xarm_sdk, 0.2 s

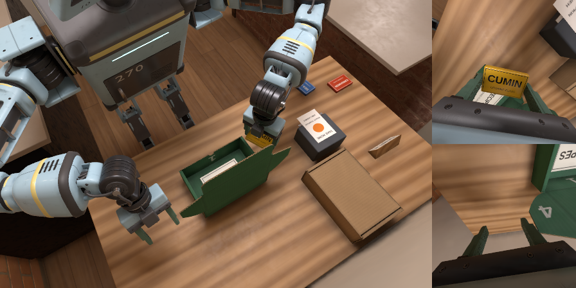R 546 -211 956, 42 1 -91, -3 100 0, 70. L 469 181 902, -1 0 -100, 94 35 -1, 84. Base. Camera 765 -144 1668, -42 23 -88, 57 82 -6
right.set_servo_cartesian([545.7, -210.8, 956.0, 179.8, 24.7, -178.3])
right.set_gripper_position(541)
left.set_servo_cartesian([468.6, 181.2, 901.7, -179.6, -0.3, 110.3])
left.set_gripper_position(649)
base.move(0.0, 0.0, 0.0)

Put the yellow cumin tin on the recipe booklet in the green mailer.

right.set_servo_cartesian([545.7, -210.7, 956.2, 179.8, 24.7, -178.3])
left.set_servo_cartesian([475.2, 118.4, 900.5, -179.5, 0.2, 97.3])
left.set_gripper_position(605)
base.move(0.0, 0.1, 0.0)
